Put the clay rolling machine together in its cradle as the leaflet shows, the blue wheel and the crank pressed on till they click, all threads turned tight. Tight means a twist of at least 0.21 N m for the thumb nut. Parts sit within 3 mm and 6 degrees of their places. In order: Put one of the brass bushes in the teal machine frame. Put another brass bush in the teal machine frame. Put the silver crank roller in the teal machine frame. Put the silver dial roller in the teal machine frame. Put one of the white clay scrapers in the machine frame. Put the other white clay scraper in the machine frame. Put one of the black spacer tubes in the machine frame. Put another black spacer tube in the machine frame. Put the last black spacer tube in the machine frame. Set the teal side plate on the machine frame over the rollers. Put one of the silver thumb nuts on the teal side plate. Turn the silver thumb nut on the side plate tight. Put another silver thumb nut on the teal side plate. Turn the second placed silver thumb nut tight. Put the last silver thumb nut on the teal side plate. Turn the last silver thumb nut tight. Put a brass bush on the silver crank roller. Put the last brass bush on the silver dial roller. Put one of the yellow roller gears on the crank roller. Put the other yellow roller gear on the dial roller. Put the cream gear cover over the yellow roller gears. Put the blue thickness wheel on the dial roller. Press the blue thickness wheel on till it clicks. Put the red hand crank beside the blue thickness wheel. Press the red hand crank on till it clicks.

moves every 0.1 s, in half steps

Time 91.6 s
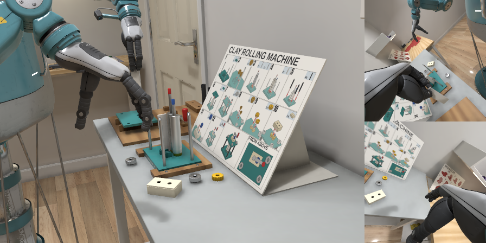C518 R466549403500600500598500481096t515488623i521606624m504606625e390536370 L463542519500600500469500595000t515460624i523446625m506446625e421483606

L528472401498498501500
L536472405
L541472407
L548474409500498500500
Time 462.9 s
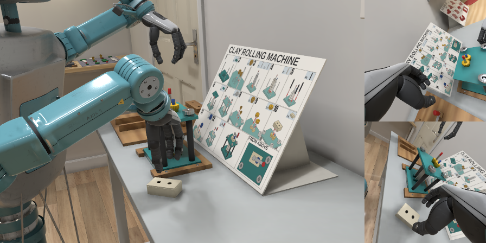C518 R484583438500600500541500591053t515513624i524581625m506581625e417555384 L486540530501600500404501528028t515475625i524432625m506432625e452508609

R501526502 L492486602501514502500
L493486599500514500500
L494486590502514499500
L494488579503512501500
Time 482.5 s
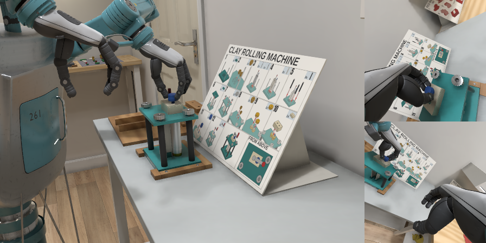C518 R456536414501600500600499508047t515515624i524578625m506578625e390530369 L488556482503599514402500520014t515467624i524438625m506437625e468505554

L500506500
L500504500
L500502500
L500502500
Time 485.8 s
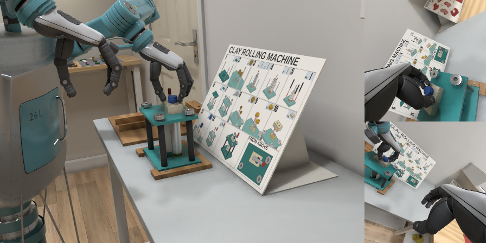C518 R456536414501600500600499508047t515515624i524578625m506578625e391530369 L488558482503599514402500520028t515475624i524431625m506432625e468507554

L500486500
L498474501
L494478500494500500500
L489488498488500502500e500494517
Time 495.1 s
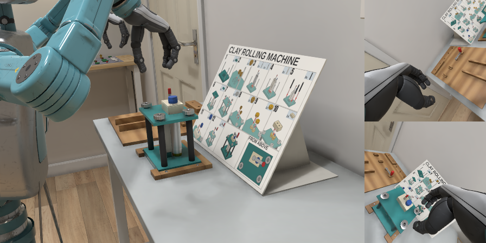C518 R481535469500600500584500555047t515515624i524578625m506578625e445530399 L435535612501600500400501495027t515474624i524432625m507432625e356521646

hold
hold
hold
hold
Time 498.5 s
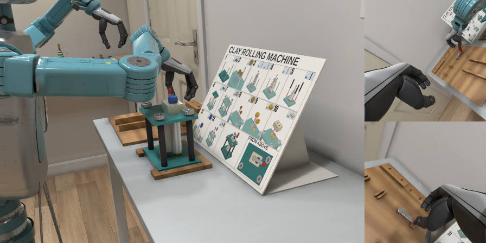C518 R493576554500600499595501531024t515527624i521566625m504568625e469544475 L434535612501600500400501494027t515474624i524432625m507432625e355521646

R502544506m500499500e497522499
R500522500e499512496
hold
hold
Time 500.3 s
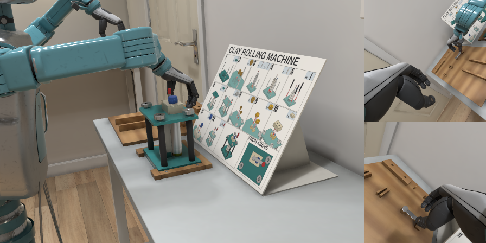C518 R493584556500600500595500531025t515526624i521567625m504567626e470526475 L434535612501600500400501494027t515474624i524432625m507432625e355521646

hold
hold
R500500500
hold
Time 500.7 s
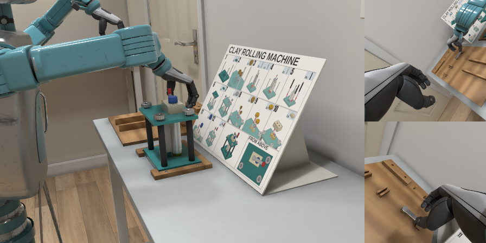C518 R493584556500600500595500531025t515526624i521567625m504567626e470525475 L434535612501600500400501494027t515474624i524432625m507432625e355521646

R498512505
R495526508
R495534510
R497532508
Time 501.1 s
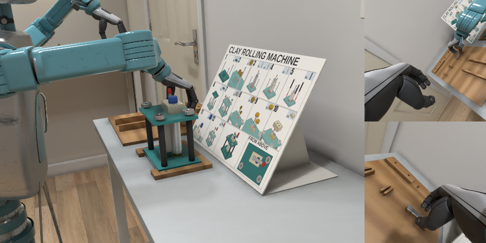C518 R493589557500600500595500531025t515526624i521567625m504567626e470528476 L434535612501600500400501494027t515474624i524432625m507432625e355521646

R498530505
R499526503
R500518500
Re500498500
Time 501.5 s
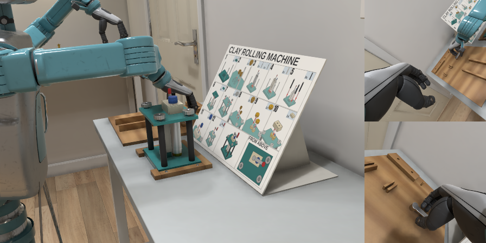C518 R492594558500600500595500531025t515526624i521567625m504567626e469532478 L434535612501600500400501494027t515474624i524432625m507432625e355521646

hold
hold
Rt500502500m500497500
Rt500505500i500497501m500494500
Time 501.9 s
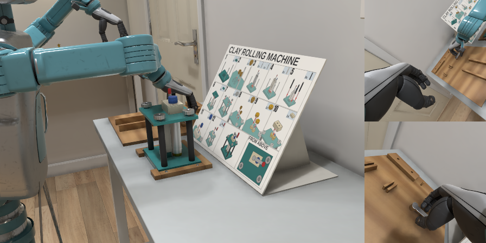C518 R492594558500600500595500531023t515527624i521567625m504565626e469531478 L434535612501600500400501494027t515474624i524432625m507432625e355521646

Rt500505500m500494500
Rt500505500i500495500m500494499
Rt500505500i500493500m500494500
Rt500504500i500494500m500494500
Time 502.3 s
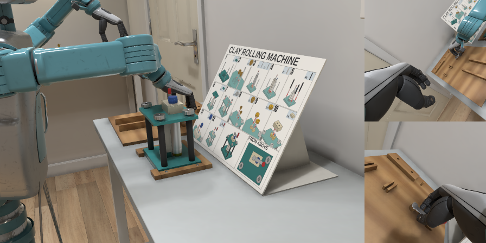C518 R492594558500600500595500531011t515533625i521560626m504558626e469531478 L434535612501600500400501494027t515474624i524432625m507432625e355521646

Rt500505500i500494500m500499500
Rt500500499i500493500
Rt500504499i500497499m500497499
Rt501511497i500493497m500493498
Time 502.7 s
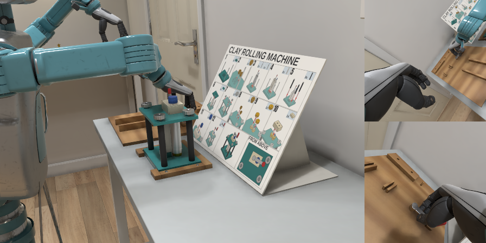C518 R492594558500600500595500531008t515533625i521557626m504557626e469531478 L434535612501600500400501494027t515474624i524432625m507432625e355521646

Rt501519494i499489495m500492497
Rt502522492i499487494
Ri499487495m501492497
R500484500
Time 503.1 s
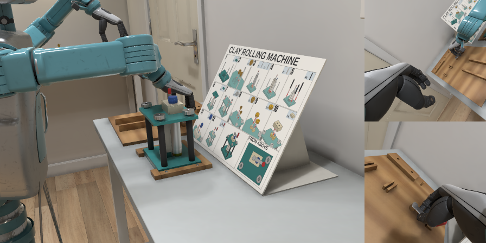C518 R492594558500600500595500531006t516535624i521557626m504556626e469531478 L434535612501600500400501494027t515474624i524432625m507432625e355521646

R500462500m501492496
R498436490
R500420477e504452471
R499420453e505450453
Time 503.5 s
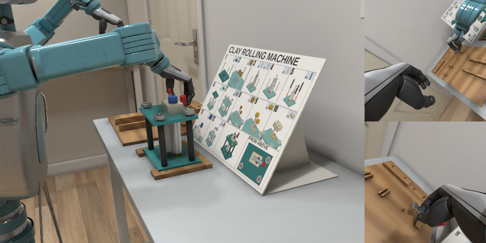C518 R492579554500600500595500531006t516535624i521557626m505556626e470524474 L434535612501600500400501494027t515474624i524432625m507432625e355521646

R497430431e506456427
R497442413e505468412
R496450407e500474406
R498454405e493474404
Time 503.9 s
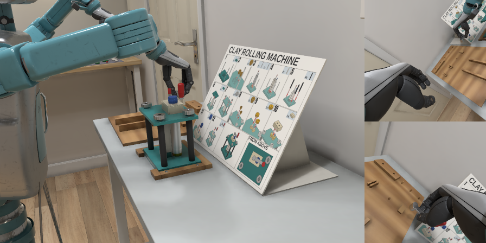C518 R491567536500600500595500531006t516535624i521557626m505556626e471517456 L434535612501600500400501494027t515474624i524432625m507432625e355521646

R497456403
R495456403
R495456403
R497454403
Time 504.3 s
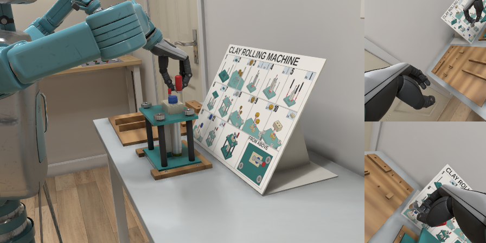C518 R490559517500600500595500531006t516535624i521557626m505556626e467513435 L434535612501600500400501494027t515474624i524432625m507432625e355521646

R498454405e462490407
R498456405e455496412
R496456405e452502414
R497458409500500500500
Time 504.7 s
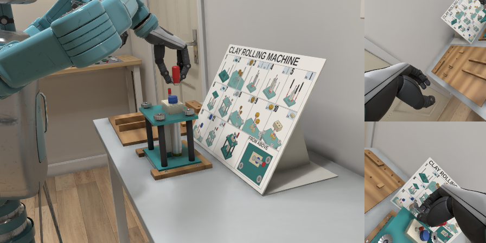C518 R490548494500600501595499531006t516535624i521557626m505556626e457513416 L434535612501600500400501494027t515474624i524432625m507432625e355521646

R497462420
R499480441
R499502464
R500510483
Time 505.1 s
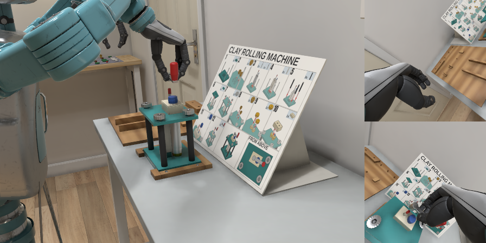C518 R489545482500600501595499531006t516535624i521557626m505556626e450516405 L434535612501600500400501494027t515474624i524432625m507432625e355521646

hold
hold
hold
hold
R500502500
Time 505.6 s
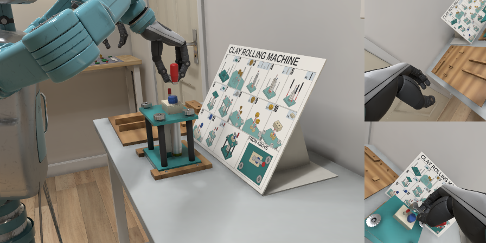C518 R489545482500600500595500531006t516535624i521557626m505556626e449516405 L434535612501600500400501494027t515474624i524432625m507432625e355521646

R498506501
R497508499500502500500
R497510499
R497510499500502500500
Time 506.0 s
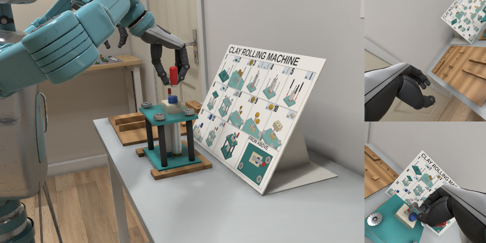C518 R489547482500600500595500530006t516535624i521557626m505556626e449517405 L434535612501600500400501494027t515474624i524432625m507432625e355521646

R497510499500502500500
R500510500
R500508500
R500506500
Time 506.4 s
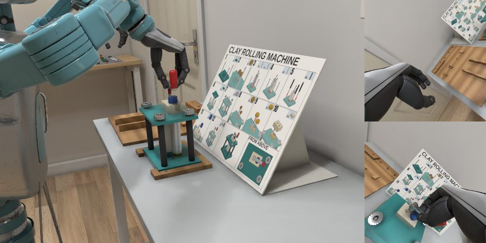C518 R488549482500600500595500530006t516535624i521557626m505556626e449518404 L434535612501600500400501494027t515474624i524432625m507432625e355521646

R500506500
R500506500
R500508500
R500508500
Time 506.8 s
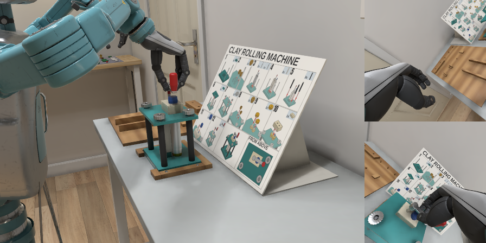C518 R488551482500600500595500530006t516535624i521557626m505556626e449518404 L434535612501600500400501494027t515474624i524432625m507432625e355521646

R500506500
R500504500
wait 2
Rt501514495i499491496m500494497
R500502500t500504499i500497499m500498499
Rt500499500i500501500m500501500
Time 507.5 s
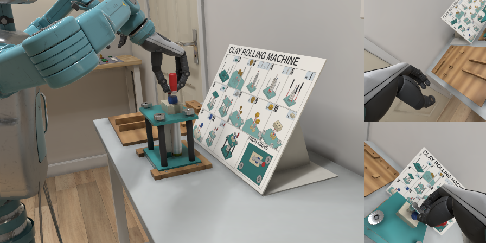C518 R488551482500600500595500530006t516534625i521557625m505556626e449518404 L434535612501600500400501494027t515474624i524432625m507432625e355521646

Rt500499500i500502500m500502500
Rt500499500i500502500m500502500
Rt500498500i500502500m500502500
Rt500495500i500505500m500506500
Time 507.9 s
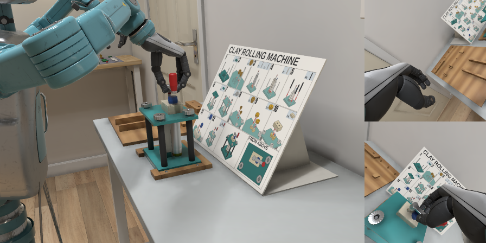C518 R488552482500600500595500530012t516532625i521559626m504558626e449519404 L434535612501600500400501494027t515474624i524432625m507432625e355521646

Rt500497500
Rt500499500i500503500
Rt500501500
R498496501
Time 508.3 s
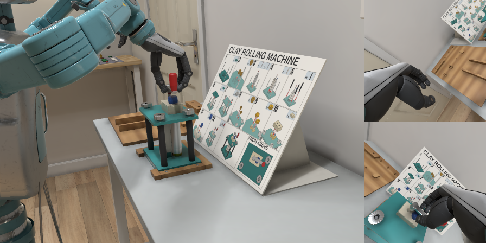C518 R488552482500600500595500530019t516530625i521564626m504564626e449519404 L434535612501600500400501494027t515474624i524432625m507432625e355521646

R496482501
R494472507
R483480522
R472492534e515474527
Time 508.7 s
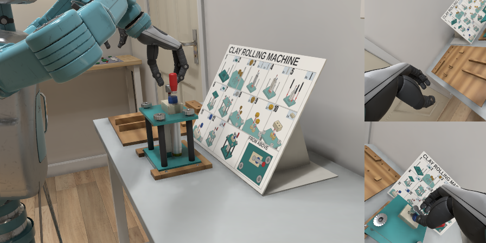C518 R486548485500600500595500530018t516530625i521564626m504564626e450516406 L434535612501600500400501494027t515474624i524432625m507432625e355521646

R472500534e515476527
R478502528e514486525
R489508515
R496514506
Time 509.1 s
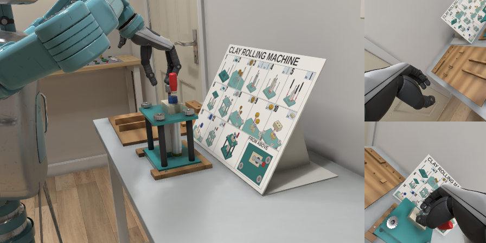C518 R482548490501600500596499530018t516530625i521564626m505563625e453513410 L434535612501600500400501494027t515474624i524432625m507432625e356521646

R498512501
R499514498499500503500
R499518498m499501501
R499522498
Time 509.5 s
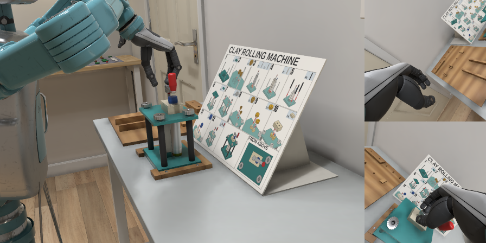C518 R482549490501600501596499529017t516530625i521564626m504561623e453514410 L434535612501600500400501494027t515474624i524432625m507432625e356521646

R497524499m499503503
R497526497
R497528497m500504504
R497532497m500505505
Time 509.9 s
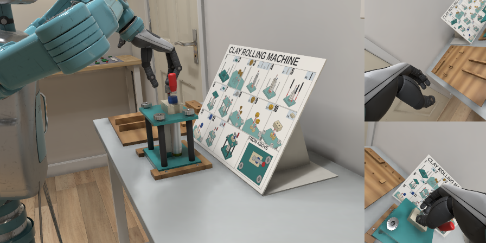C518 R483550490502600501596497529017t516530625i521564626m504560622e453514410 L434535612501600500400501494027t515474624i524432625m507432625e356521646

Rm500506506
R495528498m500507507
R495514498m500509507
R496502500
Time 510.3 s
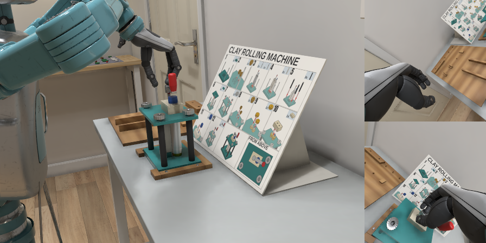C518 R482549490502600500596498529017t516530625i521564626m504561624e453514410 L434535612501600500400501494027t515474624i524432625m507432625e356521646

R497492499m500509506
R500488500m500508505
R500490500
Rm500499499
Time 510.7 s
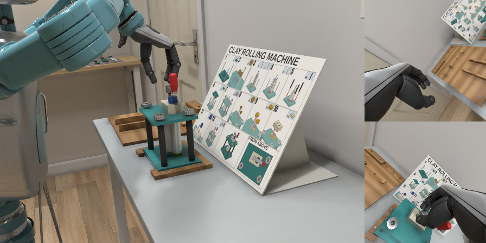C518 R482547490500600500596500530022t516530625i521564626m504570630e454513411 L434535612501600500400501494027t515474624i524432625m507432625e356521646

Rm500495496
Rm500494496
Rt499499500i500501500m500498498
Rt499493500i500507500m500506499
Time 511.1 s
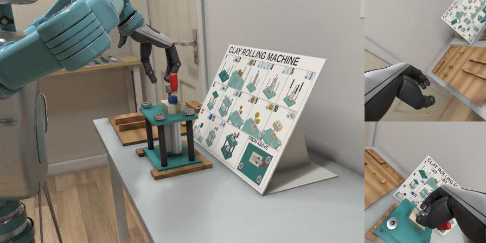C518 R482547490500600500596500530020t515529625i521564626m504565626e454513411 L434535612501600500400501494027t515474624i524432625m507432625e356521646

Rt500492500i500507500
hold
Rm500502500
hold
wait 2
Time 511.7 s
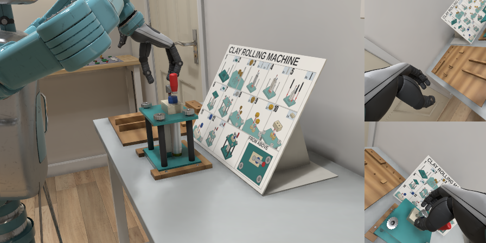C518 R482547490500600500596500530033t515522625i521571626m504571626e454513411 L434535612501600500400501494027t515474624i524432625m507432625e356521646

R500496500
R500480500
R503464497
R509456479
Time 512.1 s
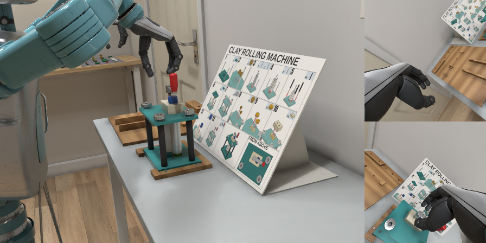C518 R482541490500600500596500530033t515522625i521571626m504571626e453511411 L434535612501600500400501494027t515474624i524432625m507432625e356521646

R516456459
R523464444500498500500
R525476441
R521484453500498500500e474506471
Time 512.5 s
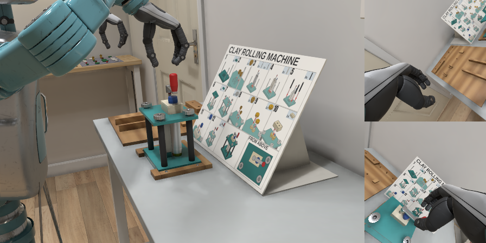C518 R486535479499600500595500530033t515522625i521571626m504571626e448513405 L434535612501600500400501494027t515474624i524432625m507432625e356521646

R514488469e482502481
R507494484
hold
hold
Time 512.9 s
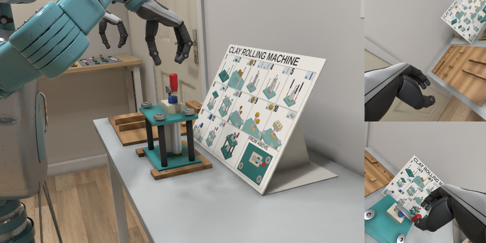C518 R488533475500600500595500531033t515522625i521571626m504571626e446513402 L434535612500600500400500494027t515474624i524432625m507432625e355521646

R500500500
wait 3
Rt500499500i500503500m500501500
Rt500491501i501512502m500507501
Rt500479501i502524501m501518502
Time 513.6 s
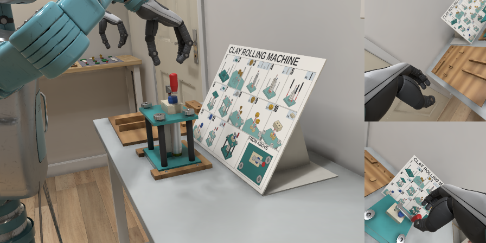C518 R488533475500600500595500531045t515517626i521579627m504576626e446513402 L434535612501600500400501494027t515474624i524432625m507432625e355521646

Rt500471499i502525499m502528500
Rt500475497i502521497m502527499
Ri501512497m501517498
hold
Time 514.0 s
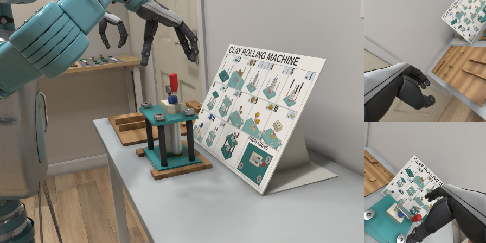C518 R488533475500600500595500531096t515489623i524604625m506605626e446513402 L434535612501600500400501494027t515474624i524432625m507432625e355521646

hold
Rt500503501i500501500
R505496492500498500500t500510501i500496500m500494500
R511494485t500512501i500491500m500489500
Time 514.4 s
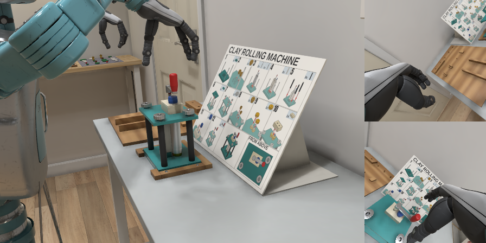C518 R489533475500600500595500532095t515492624i523601626m506605625e446514402 L434535612501600500400501494027t515474624i524432625m507432625e355521646

R510504488t500512500i500489500m500488500
R504512494t500511500i501490500m500488500
R501510497t500512500i501490500m500488500
Rt500514500i500490500m500488500
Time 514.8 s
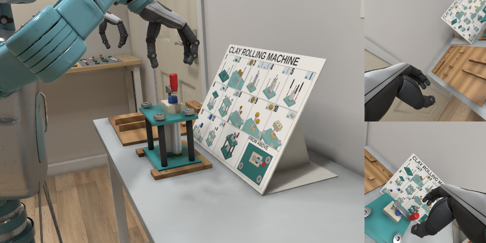C518 R490534473500600500595500532061t515510625i524585626m506586625e445515401 L434535612501600500400501494027t515474624i524432625m507432625e355521646

Rt500512500i500490500m501488500
Rt500510500i500489500m501488500
Rt500501500i500499500m500498500
Rt500508499i499495499m500496499
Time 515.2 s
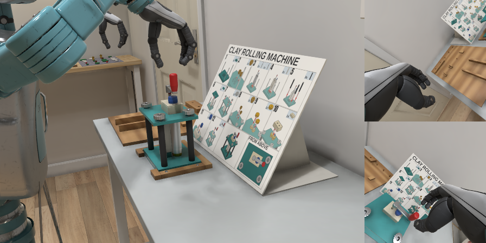C518 R490534473500600500595500532042t515519625i524576626m507576626e445515401 L434535612501600500400501494027t515474624i524432625m507432625e355521646

Rt500502500i500496500m500496500
Rt500503499i500496499m500497499
R500502500t500499500i500498500m500499500
R500512500m500499500
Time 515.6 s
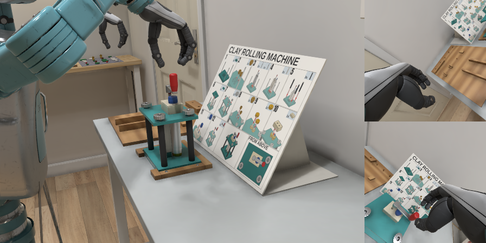C518 R490535473500600500595500532034t515523624i524572625m507573625e445515401 L434535612501600500400501494027t515474624i524432625m507432625e355521646

R500522500
R500528500
R500528500
R500526500499500498500
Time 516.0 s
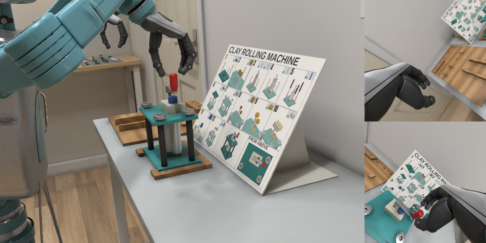C518 R490541473500600500595500532034t515522624i524571625m507572625e444517400 L434535612501600500400501494027t515474624i524432625m507432625e355521646

R500524500
R500514500
hold
hold
Rt500502500i500497500m500498500
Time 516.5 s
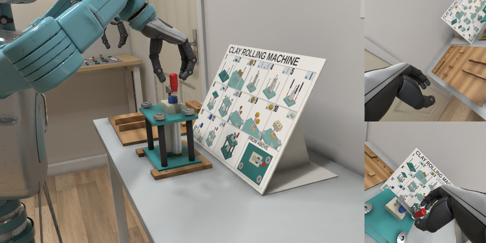C518 R490543473500600500595500532034t515522624i524571625m507571625e444519399 L434535612501600500400501494027t515474624i524432625m507432625e355521646

Rt500504500i500495500m500495500
Ri500495500
Rt500504500i500495500m500495500
Rt500503500i500495500m500495500
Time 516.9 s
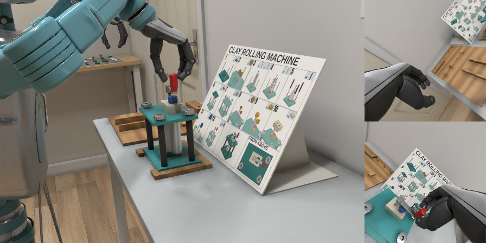C518 R490543473500600500595500532023t515527624i524565626m507566625e444519399 L434535612501600500400501494027t515474624i524432625m507432625e355521646

Rt500503500i500495500m500495500
Rt500504500i500495500m500495500
Ri500494500m500495500
Rt500504500i500494500m500495500
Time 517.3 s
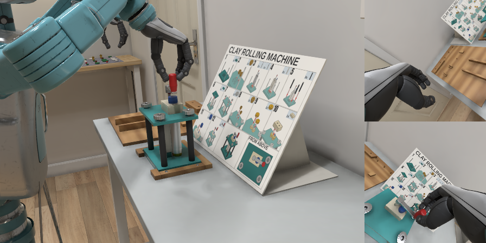C518 R490543473500600500595500532014t516530624i524559626m507560625e444519399 L434535612501600500400501494027t515474624i524432625m507432625e355521646

Rt500499500i500494500m500499500
Rt500503499i500499499m500499499
Rt500508497i499498498m500498498
Rt500508498
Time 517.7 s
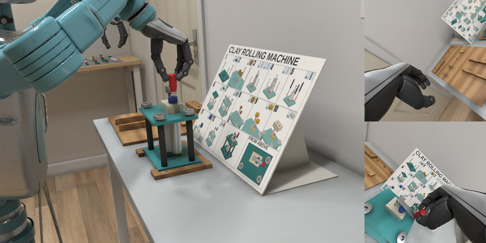C518 R490543473500600500595500532012t516531624i524558625m507559625e444519399 L434535612501600500400501494027t515474624i524432625m507432625e355521646

Rt500506499m500498499
R500500500
R503500501
R505500502
R505500502
R504500500m499497499
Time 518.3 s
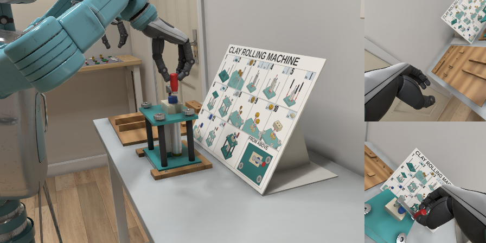C518 R491543473500600500595500532012t515531624i524558625m507559625e444519400 L434535612501600500400501494027t515474624i524432625m507432625e355521646

R504500500i500496499
R505500502
R505500502t501506498m500497499
R505500502i499497499
